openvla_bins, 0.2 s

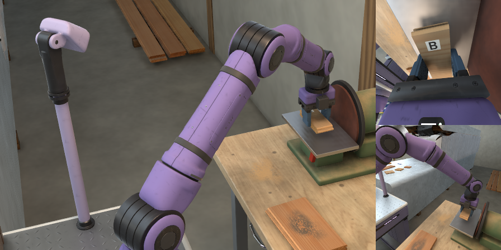R 385 -20 1884, 8 85 53, 96 -21 19, 49. Camera 1162, -7 -85 -52

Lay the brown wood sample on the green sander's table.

128 136 133 128 127 128 102
